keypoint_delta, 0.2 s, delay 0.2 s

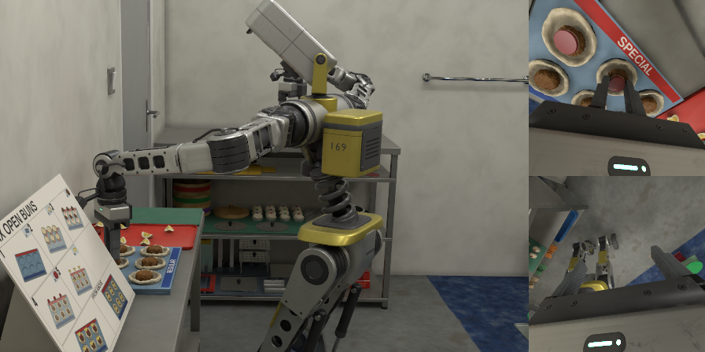R 98 294 2269, 0 100 0, 52 0 85, 110. L -340 523 1532, 0 100 0, -53 0 85, 26. Camera 1429, 1 21 98, 100 -3 0

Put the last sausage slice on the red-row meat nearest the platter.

L501499500491499512506500488
